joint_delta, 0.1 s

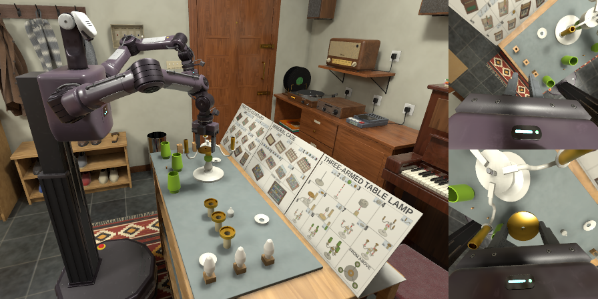R joints 113 14 -119 80 -72 26 98, 551 -83 215, 0 -1 -100, 82 -57 0, 64. L joints 146 53 -136 89 -80 31 87, 529 363 369, 17 -11 -98, -53 -85 0, 23. Torso joints 758. Base. Camera 450 -1202 714, 15 90 -41, 99 -16 1

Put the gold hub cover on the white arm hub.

R504409500416494545510491 L501500500500499501500500 B500500500
